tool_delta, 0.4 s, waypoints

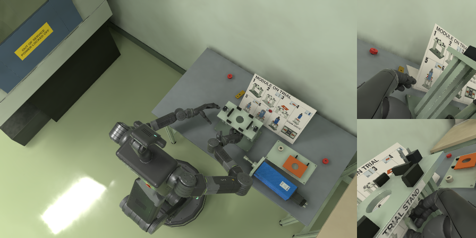R 178 1895 696, 33 38 86, 93 0 -36, 8, tips 15 33 124, 24 56 126, 6 56 125, -10 43 56, -22 41 51. L 30 1937 800, 84 33 -44, -50 12 -86, 96, tips 15 12 123, 21 -106 124, 4 -106 125, -13 -107 122, -28 -104 102. Base. Camera 2026, -10 92 37, 99 10 0

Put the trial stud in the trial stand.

R505500511500500500492t503513496i499492497m500494497r500500500l501499501 L500500500m500500500 B500500500
